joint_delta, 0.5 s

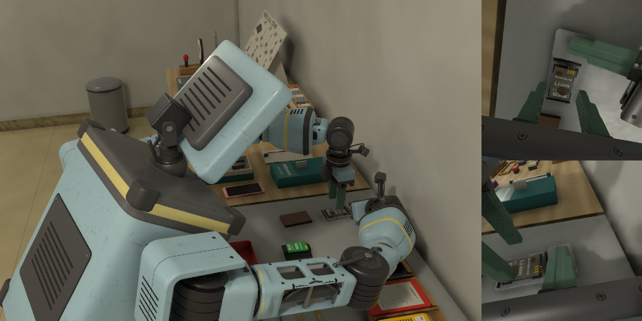R joints 112 14 -85 53 -46 37 -67, 716 43 30, 27 86 -44, 96 -29 2, 0. L joints 128 7 -91 52 92 -91 29, 659 68 52, 0 1 -100, -27 -96 -1, 43. Torso joints 266. Base. Camera -190 -905 897, 43 76 -49, 86 -51 -4

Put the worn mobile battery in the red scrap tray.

R497492492484496508500501 L490495498492493509497500 B500500500
